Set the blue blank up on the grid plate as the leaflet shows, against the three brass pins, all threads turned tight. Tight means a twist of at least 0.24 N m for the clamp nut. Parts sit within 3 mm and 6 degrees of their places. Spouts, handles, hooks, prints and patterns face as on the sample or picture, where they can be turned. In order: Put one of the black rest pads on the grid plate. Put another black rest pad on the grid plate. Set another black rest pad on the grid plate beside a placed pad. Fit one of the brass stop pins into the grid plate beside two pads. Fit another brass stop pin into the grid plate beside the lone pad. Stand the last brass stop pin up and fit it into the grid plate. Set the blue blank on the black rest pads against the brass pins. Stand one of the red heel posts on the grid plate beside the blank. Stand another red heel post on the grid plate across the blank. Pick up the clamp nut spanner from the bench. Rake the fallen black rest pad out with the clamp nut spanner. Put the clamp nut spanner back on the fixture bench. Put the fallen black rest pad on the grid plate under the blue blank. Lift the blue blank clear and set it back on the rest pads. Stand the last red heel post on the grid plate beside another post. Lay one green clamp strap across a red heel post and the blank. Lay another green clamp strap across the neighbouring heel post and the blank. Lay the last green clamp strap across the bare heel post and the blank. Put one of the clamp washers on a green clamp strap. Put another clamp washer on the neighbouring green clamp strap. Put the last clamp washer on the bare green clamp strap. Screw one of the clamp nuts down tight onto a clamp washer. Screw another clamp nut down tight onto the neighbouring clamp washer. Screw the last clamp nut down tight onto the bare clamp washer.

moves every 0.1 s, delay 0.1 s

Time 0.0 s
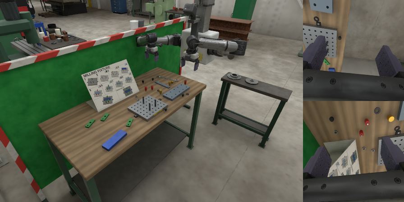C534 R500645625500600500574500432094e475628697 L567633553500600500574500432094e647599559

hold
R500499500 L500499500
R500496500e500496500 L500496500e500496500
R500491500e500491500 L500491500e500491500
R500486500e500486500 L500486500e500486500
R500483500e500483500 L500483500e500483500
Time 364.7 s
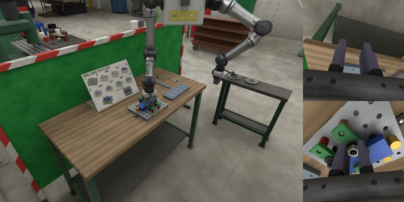C534 R495691523500600499404500471018e500626603 L628674570500600500440500420028e688573576

hold
hold
hold
hold
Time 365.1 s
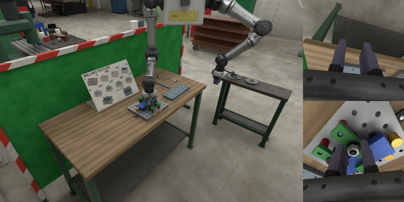C534 R495691523500600499404500472028e500627603 L628674570500600500440500420028e688573576

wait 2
R500500500500486500500
R500500500500471500500
R499500500500456500500
R500500500500446500500
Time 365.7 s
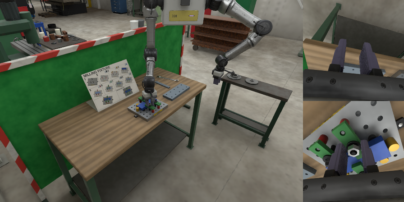C534 R495691523500600500416500446028e494626603 L628674570500600500440500420028e688573576

R500500500500442500500
R500500500500441500500
R500500500500441500500
R500500500500441500500e467492491
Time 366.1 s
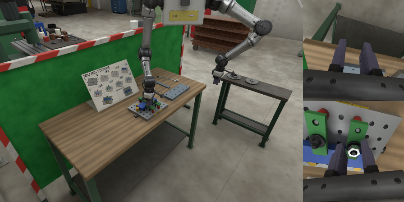C534 R495691523500600500488500401028e481625601 L628674570500600500440500420028e688573576

R500500500500441500500
R499500500500441500500
R500500499500441499500
R500500500500441499500
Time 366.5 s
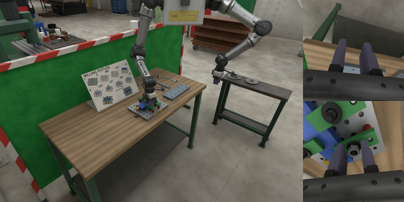C534 R495691523500600500569500428028e469620596 L628674570500600500440500420028e688573576

R500499500500441500500
R500500500500440500500
R500500499500440500500
R499500499500441500500
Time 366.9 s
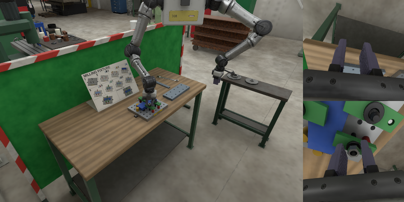C534 R495691523500600500600500509028e460615591 L628674570500600500440500420028e688573576

R500499500500441500500
R500500500500441500500
R500500500500441500500
R500500500500441500500
